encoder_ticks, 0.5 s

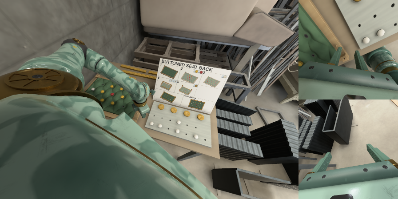R joints -30 18 4 45 20 32 21, 77 -500 655, 64 -37 -68, -65 -74 -20, 110. L joints 71 67 -109 133 78 -82 79, 265 277 941, 0 1 -100, -31 -95 -1, 40. Torso joints 454. Base. Head 43 54. Camera 86 49 1481, 43 40 -81, 68 -73 0
1707,2256,2091,2565,2279,2414,2287,110,2852,2815,803,3557,2933,1121,2951,40,454,0,0,2048,2535,2667

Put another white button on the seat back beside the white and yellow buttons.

1707,2256,2091,2565,2278,2414,2287,110,2815,2637,815,3490,2925,1085,3081,40,454,0,0,2048,2534,2667
